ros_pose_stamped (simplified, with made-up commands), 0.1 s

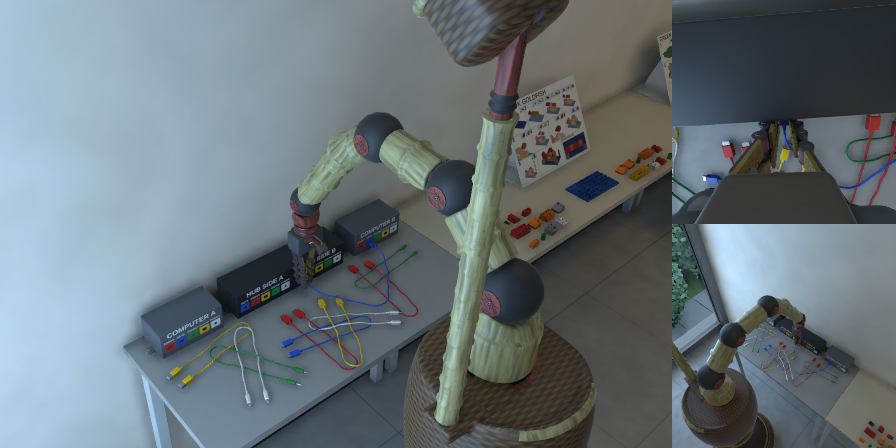R 704 49 49, 1 0 -100, 7 -100 0, 15. Base. Camera -593 879 1423, 65 -46 -61, -57 -82 3
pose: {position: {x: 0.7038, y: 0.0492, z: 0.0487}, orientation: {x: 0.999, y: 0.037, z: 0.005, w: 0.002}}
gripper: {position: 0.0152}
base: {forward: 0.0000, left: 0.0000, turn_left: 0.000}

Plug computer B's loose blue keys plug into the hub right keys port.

pose: {position: {x: 0.6999, y: 0.0488, z: 0.0492}, orientation: {x: 0.999, y: 0.036, z: 0.003, w: 0.002}}
gripper: {position: 0.0092}
base: {forward: -0.0002, left: 0.0000, turn_left: 0.000}
